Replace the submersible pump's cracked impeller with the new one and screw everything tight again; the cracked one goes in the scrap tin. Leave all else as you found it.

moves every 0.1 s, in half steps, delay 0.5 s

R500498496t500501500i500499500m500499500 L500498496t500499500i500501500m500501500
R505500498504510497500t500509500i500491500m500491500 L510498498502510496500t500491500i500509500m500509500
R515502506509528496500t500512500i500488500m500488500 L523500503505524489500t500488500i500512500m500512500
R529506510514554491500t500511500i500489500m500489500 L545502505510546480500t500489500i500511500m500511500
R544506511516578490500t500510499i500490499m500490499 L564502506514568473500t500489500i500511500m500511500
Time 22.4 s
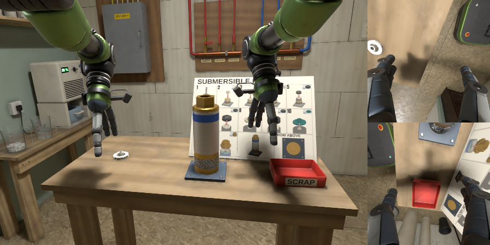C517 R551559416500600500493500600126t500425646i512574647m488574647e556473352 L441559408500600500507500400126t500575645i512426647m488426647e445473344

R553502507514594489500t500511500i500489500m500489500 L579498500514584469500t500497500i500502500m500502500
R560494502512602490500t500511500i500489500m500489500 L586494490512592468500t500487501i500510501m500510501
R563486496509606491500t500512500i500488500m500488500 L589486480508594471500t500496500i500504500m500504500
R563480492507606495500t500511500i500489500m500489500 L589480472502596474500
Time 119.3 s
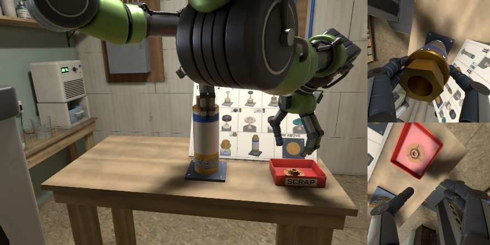C517 R564562396500600500552500415059t500461645i512538646m488538646e511499319 L512546426499598479501521598071t500544645i512456647m488457646e443478367

L496498495501512498500
L496498495501514498500
L497498496498514499500
L497498496498514499500
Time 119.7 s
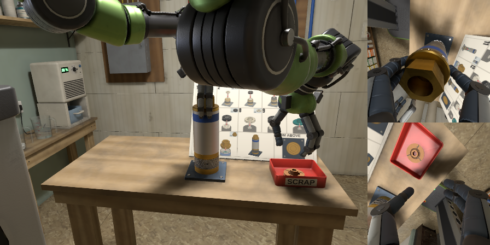C517 R564562396500600500552500415059t500461645i512538646m488538646e511499319 L512546426496598480515521597071t500544645i512456647m488457646e443478367

L496498498500498500500
hold
hold
Lt500469494i500523497
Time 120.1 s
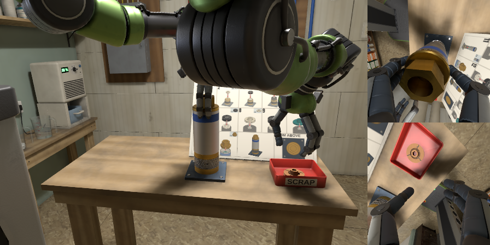C517 R564562396500600500552500415059t500461645i512538646m488538646e511499319 L512546426495598481519520596070t500544645i512457647m488457646e442479367

hold
L496498498500500500500
hold
hold
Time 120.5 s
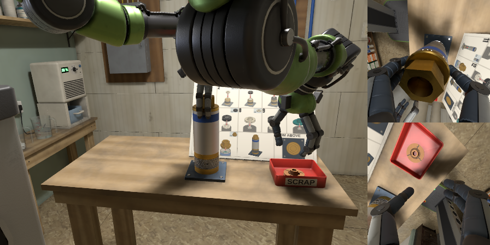C517 R564562396500600500552500415059t500461645i512538646m488538646e511499319 L511546426495598481519520596070t500544645i512457647m488457646e443479367

hold
Lt500479497i500516498m500516498
L497498496499500497500t500495500i500504500m500504500
Lt500501500i500499500m500499500
Lt500502500i500497500m500498500
L498496499t500502500i500496500m500496500
L498492499t500505500i500494500m500495500
L498476499t500514500i500487500m500487500
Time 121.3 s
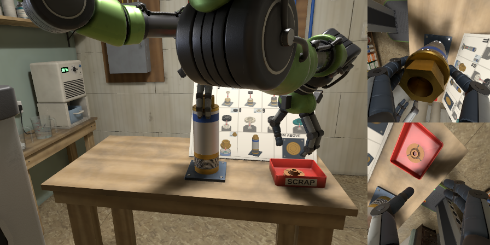C517 R564562396500600500552500415059t500461645i512538646m488538646e512499319 L511546426494598481519520596071t500544645i512456647m488457646e443479367

L498456499500500496500t500515500i500487500m500486500
L498428499t500510501
L496408495m500495500
L492396494
